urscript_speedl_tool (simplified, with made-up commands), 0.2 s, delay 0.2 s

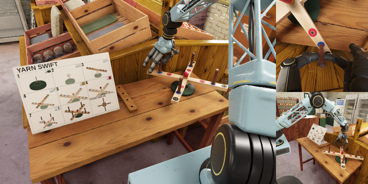R 169 572 1017, -9 99 10, -83 -2 -55, 10, tips 0 -18 157, 30 95 177, 0 15 159, -30 95 177. Base. Camera 705, 4 62 79, 100 -6 0

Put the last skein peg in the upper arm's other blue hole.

speedl(in_tool([0.001, 0.000, 0.002, 0.09, -0.04, 0.44]), a=5)
rq_move(255)
set_thumb([0.000, 0.000, 0.000])
set_index([0.000, 0.000, 0.000])
set_middle([0.000, 0.000, 0.000])
set_ring([0.000, 0.000, 0.000])
set_base([0.000, 0.000, 0.00])
